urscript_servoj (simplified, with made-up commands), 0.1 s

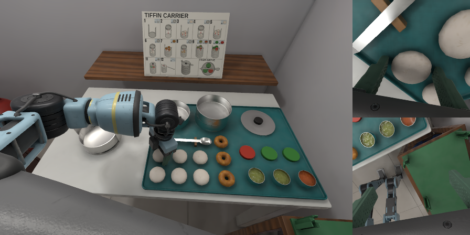R joints 11 121 24 126 119 -79 43, 368 -342 318, 0 -1 -100, 0 -100 1, 110. L joints 92 32 -90 100 -106 92 29, 432 158 23, -16 13 -98, -64 -77 0, 68. Torso joints 427. Base. Head 16 49. Camera 178 21 572, 63 18 -76, 27 -96 0
right: servoj([0.1870, 2.1164, 0.4205, 2.1960, 2.0776, -1.3763, 0.7553])
right: rq_move(0)
left: servoj([1.5992, 0.5624, -1.5759, 1.7460, -1.8442, 1.5976, 0.5104])
left: rq_move(98)
set_torso([0.427])
set_base([0.000, 0.000, 0.0000])
set_head([0.2749, 0.8631])

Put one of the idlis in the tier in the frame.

left: servoj([1.5995, 0.5628, -1.5757, 1.7469, -1.8439, 1.5980, 0.5107])
left: rq_move(135)
set_head([0.2738, 0.8630])
